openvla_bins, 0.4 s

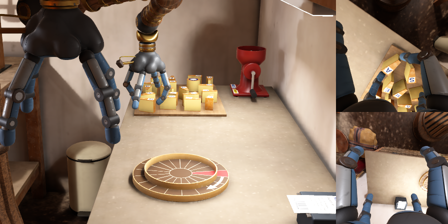R -168 9 805, -1 95 31, 64 -23 73, 195, tips 0 -110 179, 109 0 179, 0 109 179, -109 0 179. L -77 -48 1791, -2 95 31, -97 -9 23, 68, tips 0 44 179, 146 0 157, 0 -44 179, -146 0 157. Base. Camera 573, 1 -95 -31

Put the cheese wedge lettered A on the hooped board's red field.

128 128 128 128 128 128 255 128 128 128 128 128 128 128 128 128 128 128 128 128 128 128 128 128 128 76 128 124 128 128 128 128 128 132 128 128 128 128 128 128 128
